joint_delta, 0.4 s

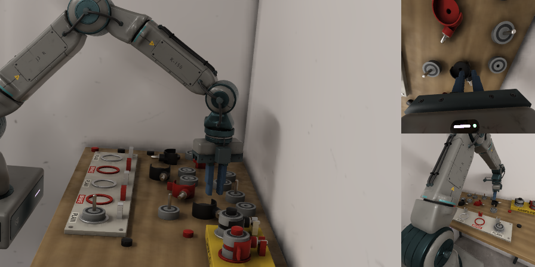R joints -6 37 -14 88 9 56 61, 628 -35 65, 1 0 -100, 95 32 1, 16. Torso joints 464. Camera 534 -1403 543, 4 97 -24, 100 -2 8

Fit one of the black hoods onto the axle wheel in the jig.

R503525504504506470497500
